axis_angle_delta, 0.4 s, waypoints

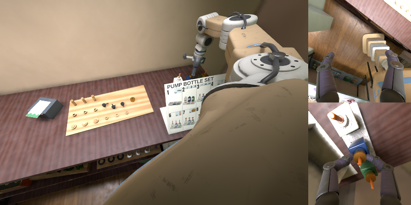R 285 -682 943, 0 1 -100, 41 -91 -1, 27, tips 0 -21 145, 0 22 146. L 355 311 1280, 0 0 -100, 0 -100 0, 126, tips 0 75 146, 0 -74 147. Base. Head -48 53. Camera 65 -57 1465, 40 -44 -80, -74 -67 0

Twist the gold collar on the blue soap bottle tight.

right position: 0.0 0.0 -0.1; rotation: 0.00 0.00 -1.00 26.7; gripper: 1.2; thumb: 0.0 1.2 -0.4; index: 0.0 -1.8 -0.6
left position: -0.1 0.0 0.0; rotation: -0.84 0.55 -0.02 0.1
base: 0.0 0.0 0.0
